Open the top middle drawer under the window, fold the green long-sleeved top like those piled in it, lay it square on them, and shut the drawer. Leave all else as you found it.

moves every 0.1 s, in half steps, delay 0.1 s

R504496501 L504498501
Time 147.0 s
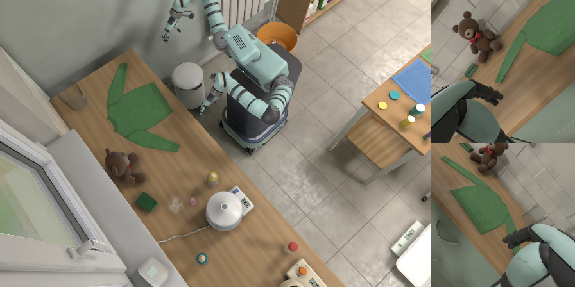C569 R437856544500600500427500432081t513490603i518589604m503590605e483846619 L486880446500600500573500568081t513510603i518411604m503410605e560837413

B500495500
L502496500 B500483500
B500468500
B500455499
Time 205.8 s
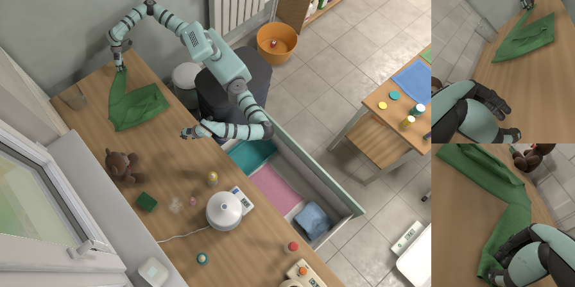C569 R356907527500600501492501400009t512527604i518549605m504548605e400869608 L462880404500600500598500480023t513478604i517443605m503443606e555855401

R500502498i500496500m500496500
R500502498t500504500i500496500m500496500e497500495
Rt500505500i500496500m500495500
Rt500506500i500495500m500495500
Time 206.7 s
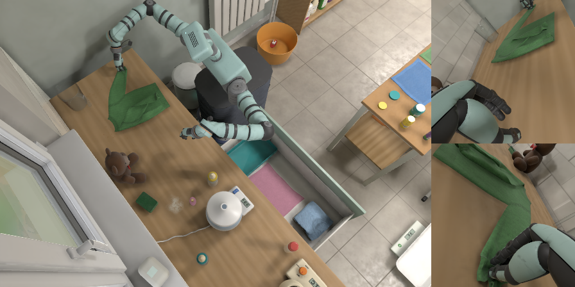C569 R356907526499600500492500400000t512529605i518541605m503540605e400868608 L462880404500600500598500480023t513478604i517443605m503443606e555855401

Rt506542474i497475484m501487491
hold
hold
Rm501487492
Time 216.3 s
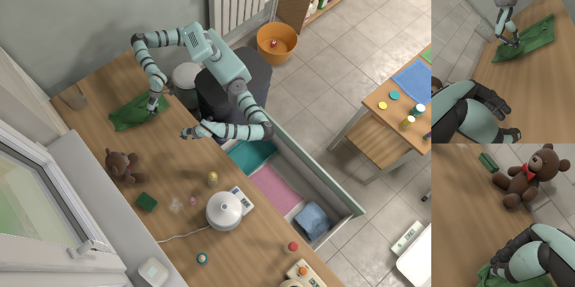C569 R414893448500600499442499418000t513532605i518542605m504540605e394852536 L462880404500600500598500480023t513478604i517443605m503443606e555855402

R510510545502522499500
R508510545500522498500
R506512543500522500500
R504510536502516500500
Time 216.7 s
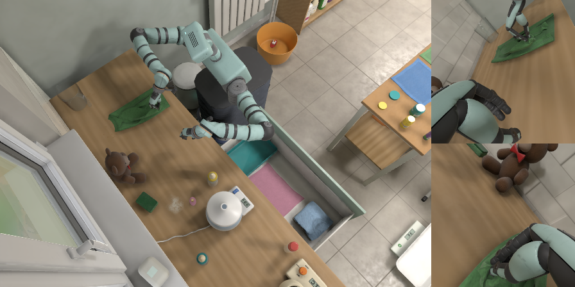C569 R415896458500600499429499429000t513532605i518542605m504540605e394847540 L462880404500600500598500480023t513478604i517443605m503443606e555855402

R503510532502512500500
R501510529500510500500
R500510527500508500500
R500512527500508500500
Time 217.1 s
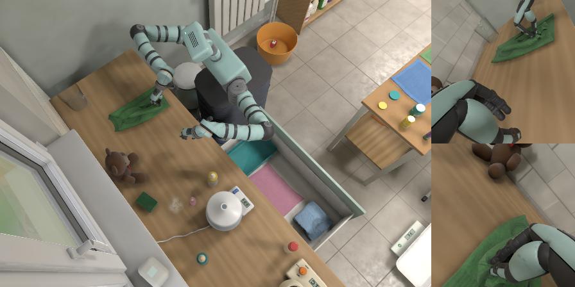C569 R415899464500600499423499436000t513532605i518542605m504540605e394846543 L462880404500600500598500480023t513478604i517443605m503443606e555855402

R500514527500510500500
R500514525502510499500
R499514522502508499500
R498508516500504500500
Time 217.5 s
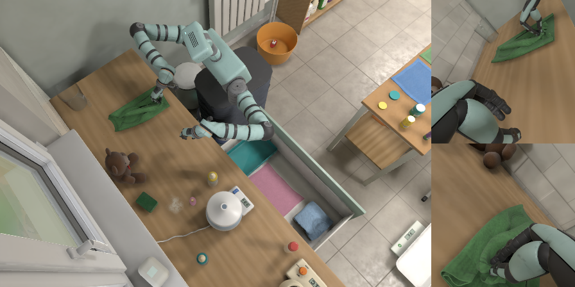C569 R415902469500600500419500442000t513532605i518542605m504540605e393846545 L462880404500600500598500480023t513478604i517443605m503443606e555855402

hold
hold
hold
R505500505
R508502508
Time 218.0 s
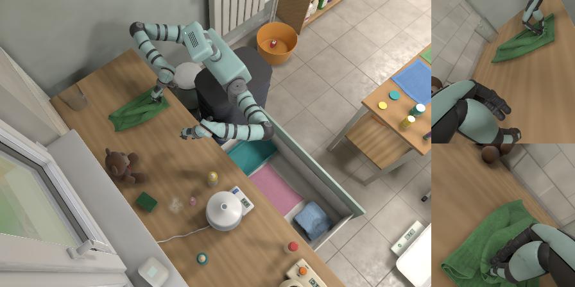C569 R415903470500600500418500443000t513532605i518542605m504540605e393846546 L462880404500600500598500480023t513478604i517443605m503443606e555855402

R508502508
R508502508
hold
hold
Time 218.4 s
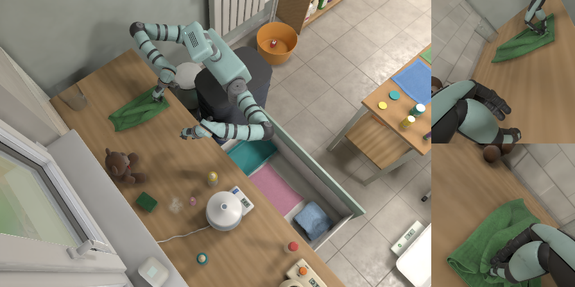C569 R417904472500600500418500443000t513532605i518542605m504540605e393846546 L462880404500600500598500480023t513478604i517443605m503443606e555855402

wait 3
Li500501500m500501500
Rt505535479i497478487m501490493 Lt500499500i500502500
Rt502518491i499493495m500500497 Lt501491498i500507498m500504499
Rt501498499i500508500m500511500 Lt500498500i500501500m500502500
Rt500491500i499513501m501514501 Lt500494499i500504499m500503499
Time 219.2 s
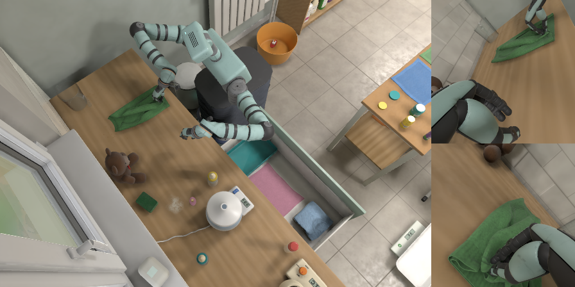C569 R417904472500600500418500443000t512533604i519545605m503544604e393846546 L462880404500600500598500480014t513474603i517448605m503446605e555855402

Rt501489500i499512500m501513501 Lt501488496i500508497m500505498
Rm500507501 Lt500502501i500498501m500499500
Rt500497500i500502499m500502500
Rm500499500 Li500494502
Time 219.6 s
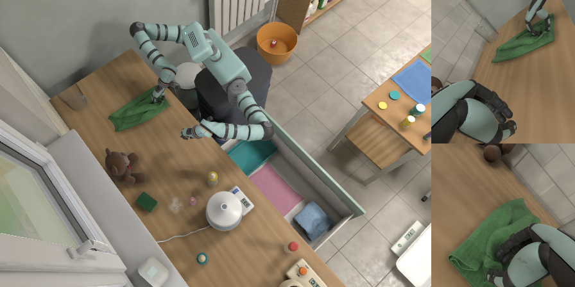C569 R417904472500600500418500443020t513523604i518556605m504556605e393846546 L462880404500600500598500480013t513472604i518447605m503447605e555855402

Rt500502500
Rt500508498i500497499m500498499
Rt501513497i500493499m500496499
Rt501514496i500492498m500496498
R501488504t501509497 L478496505
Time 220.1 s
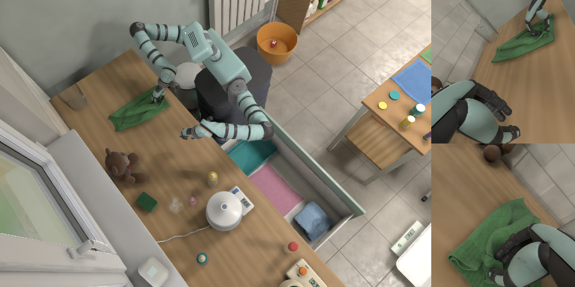C569 R417904472500600500418500443007t513532602i518551604m504553604e393846546 L462880404500600500598500480017t513476605i518446606m503445605e555855402

R503472505500498500500t500502500i500498500m500498500 L442496509502496500500
R501462504500496500500t500498501i500500501m500500501 L421498512504492501500e425494478
R499460506500494500500t500497501i500501500 L419498513501492502500e424490484
R486456507498492500500t500497501i500501500 L419498513501494502500
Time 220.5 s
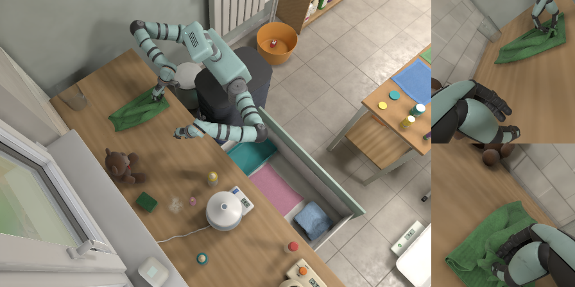C569 R417899472500600500419500441004t513534602i518550604m504551604e394843548 L449880405500600502599501483017t513476605i518446606m503445605e541854397

R466448506496490499500t500497501 L418498515503494503500
R446452503495488497500t500497502i500501501 L418498515503492503500
R430464502495488497500t500497501m500500501 L418498515503490503500
R420472497494488499500t499493501i500504501m500504501 L418500515503492503500
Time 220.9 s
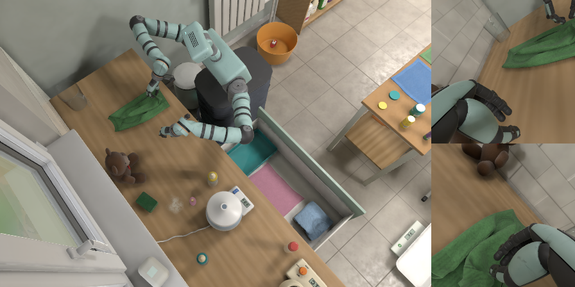C569 R408889472502600497424500434008t513531604i518551605m504551604e391846558 L431880408498600505599502488017t513476605i518446606m503445605e524853396

R419478493494490499500 L420500518501492502500
R420482489494490499500 L420500518501492504500
R421486485494490499500 L420500518503492505500
R420494481496490499500 L422502518503490503500e422496525
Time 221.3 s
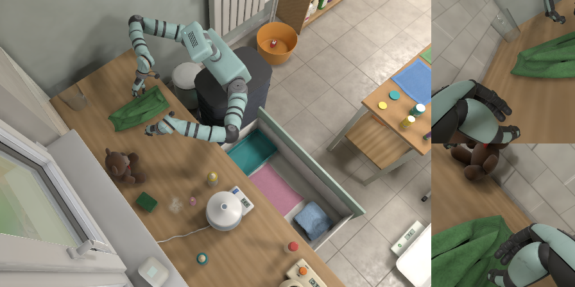C569 R389885470504600494430499428018t512525604i518555605m504555605e389852562 L413881411497600507600504494017t513476605i518446606m503445605e507853398

R422500475496490499500 L421502520503490503500
R425504472497490497500 L421502520503490505500
R427508470499490498500 L421502522503490505500
R428512466496492499500 L423504523503490503500
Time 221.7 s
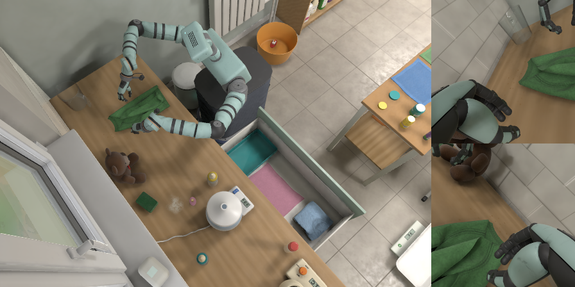C569 R372886464508599493436499423018t512524604i518555605m504555605e387859557 L395882415495599510600505501017t513476605i518446606m503445605e491853405

R431516463496492499500 L424504525505490503500
R434518459499490498500 L426510526503490503500
R438524456499490498500 L428522526501488502500
R454530462496494499500 L434536525502486500500
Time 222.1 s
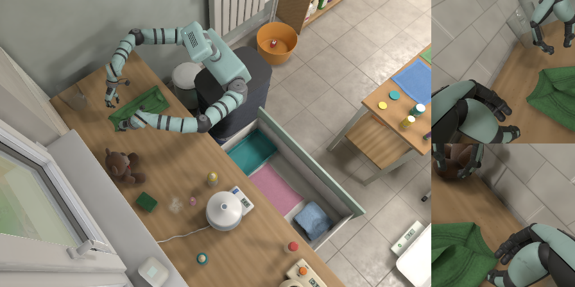C569 R356890455511599492442500419018t512524604i518555605m504555605e387865544 L377884420493599513599506509017t513476605i518446606m503445605e475856416

R472532471 L443548523502486500500
R483530477 L449554523502488500500
R488532481500500502500 L454558522502488499500
R495526488 L469546517500490498500
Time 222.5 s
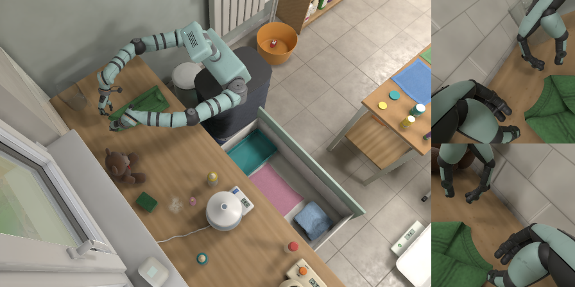C569 R348898449512599491443499418018t512524604i518555605m504555605e389870536 L364896425493599515598504518017t513476605i518446606m503445605e462864430

R499510496 L489520510
hold
hold
hold
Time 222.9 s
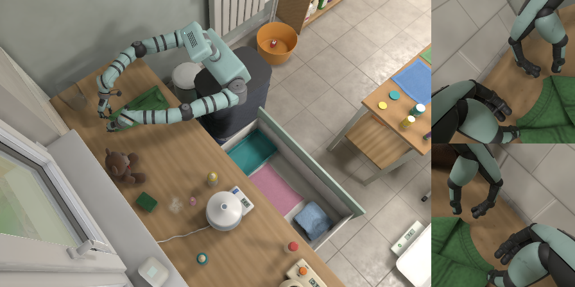C569 R347900447511599491443499418018t512524604i518555605m504555605e389871535 L360900426493599515598503521017t513476605i518446606m503445605e459866433

hold
R504498501 L508498502
R506498499 L512500503
hold
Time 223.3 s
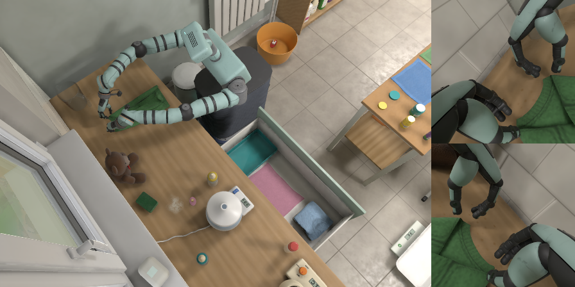C569 R347901447511599491443499418018t512524604i518555605m504555605e389871535 L360900426493599515598504521017t513476605i518446606m503445605e460866432

hold
hold
hold
R503504505 L507504506
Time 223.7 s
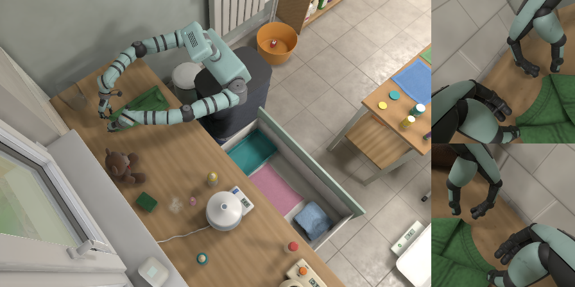C569 R348901447511599491443499418018t512524604i518555605m504555605e389871535 L361901426493599515598504521017t513476605i518446606m503445605e460866432

R504512507 L506512508500500502500
R502516509 L506516510
R502514507 L506516510501500502500
R503510505 L507510506
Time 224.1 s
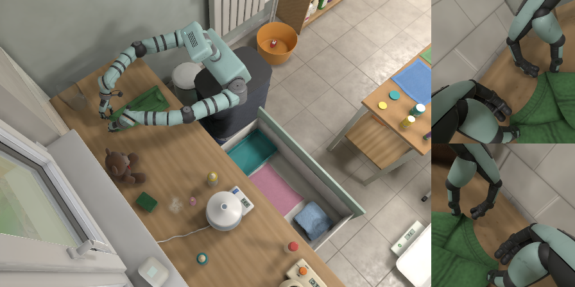C569 R348904448511599491443499418018t512524604i518555605m504555605e388873537 L361904428492599515598505521017t513476605i518446606m503445605e461867429

R503506503 L506506501
R503504503 L506506501
R503504503 L506506501
R504504501 L506506501t499500500
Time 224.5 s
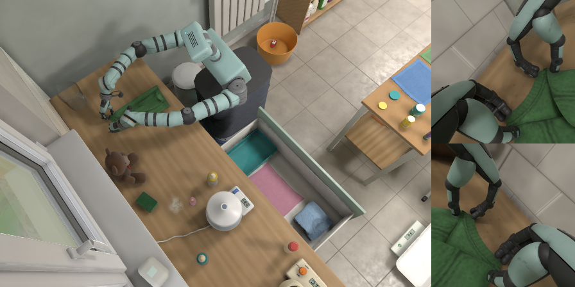C569 R348906449511599491443499418018t512524604i518555605m504555605e388874538 L361906428492598515598505521017t513475605i518446606m503445605e461868429

R504506501 L506508501
R502504500e502498490 Lt499501500
Rt501498501
Lt499503500
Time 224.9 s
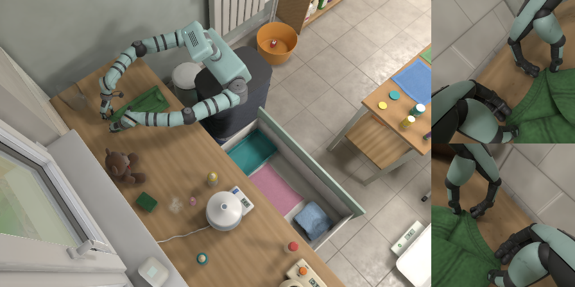C569 R348907449511599491443499418017t512525604i518555605m504555605e388873538 L361906428492598515598505521016t513474604i518446606m503445605e461868429

hold
Rt501501500i500497500m500497500 Lt500500501i500504500m500502500
Rt500504500i500495500m500495500 Lt500498501i500506500m500505500
R504502501i500494500m500495500 L504504501i500506500
Rt500504500i500494500m500495500 L503506503t500497500i500506499m500505500
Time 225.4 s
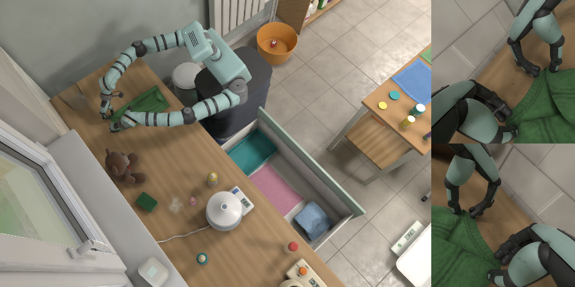C569 R348907449511599491443499418013t512526604i518552606m504552605e388873538 L361906428492598515598505521011t513473604i518450606m503448605e461868429

Rt500505500i500494500m500495500 L503506503t500496500i500506500m500505500
R502502500i500494500m500495500 Li500506500m500505500
Rt500505500i500493499m500494500 Lt500497500i500506499m500505500
Rt500506500i500493499m500494500 Lt500501500i500507498m500506500
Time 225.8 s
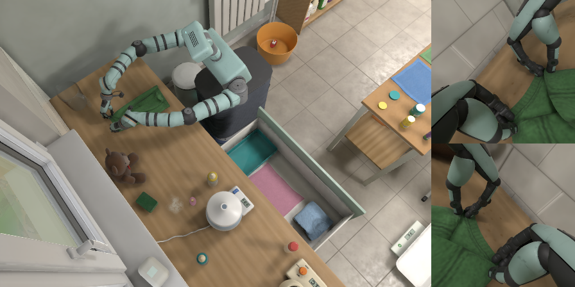C569 R348907449511599491443499418003t512530605i518545606m504546606e388873538 L362906428492598515598505521002t513470604i518456606m503453606e462868428

Rt500506499i500494498m500494499 Lm500506499
Rt500503499i500497499 Lm500507499
Rt502519493i498490496m500492496 Lt500492498i499503499m500504498
R502504500t504533484i497482490m501488493 Lt502477491i498512494m501508495
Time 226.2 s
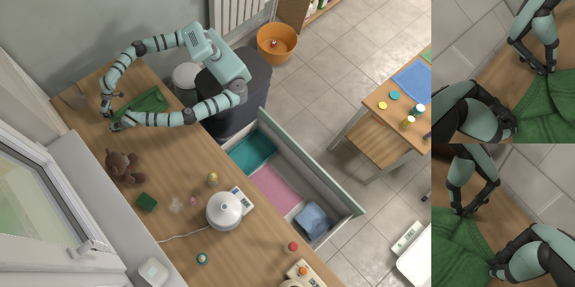C569 R348906449511599491443499418000t512530605i518540605m504543606e388873538 L361906428492598515598505521000t513471604i518461604m503458606e462868428

Rt506542474i496475484m501485490 Lt504465481i497521487m502512492
Rt507540475i497475484m502488492 Lt505465478i497523485m502512492
Rt507531479i497479486 Lt506468480m501510494
Lt507473483
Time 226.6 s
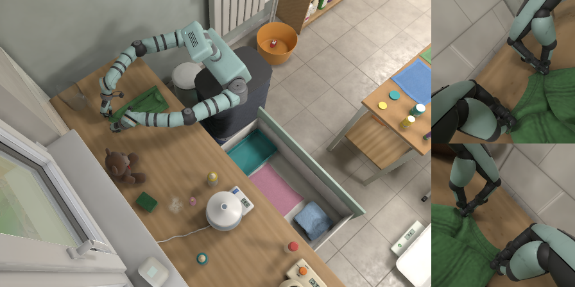C569 R348907449511599491443499418000t511542602i517536603m503538604e388873538 L361907428492598515598505521000t511460601i517465603m503462603e462868428

Li497520487
Rt507529480
Lt506472482i497521486m501511494
R504496501 L506496501
R506490501 L505490503
R506484501 L507486504i496521486e494492507
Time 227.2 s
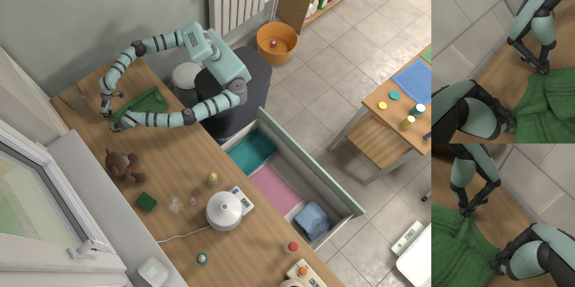C569 R348907449511599491443499418000t511543601i518536603m503538603e388873539 L361907428492599515598505521000t511459601i517464603m504462603e462868428

R507480504 L509482504
R509480504 L510480502
R507480504t507526482m502490494 L509482504
R505482503 L507484504500500498500
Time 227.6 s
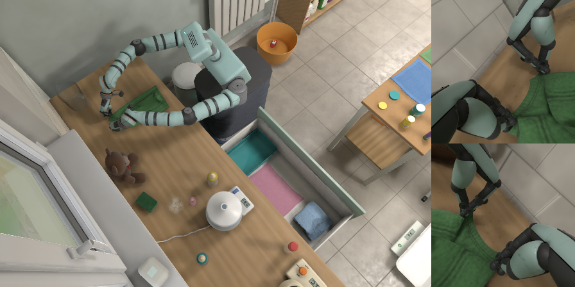C569 R349903449511599491443499418000t511545601i517534602m503538604e388871539 L362903429492599515598505521000t511459601i518464603m503463604e463864427

R505482503 L508484502
R505486503t502500501i500501501m501501500 L507486504
Rt502499501i500502501
R504496501t502500501i500501500 Lt504480488i498513492m501505496
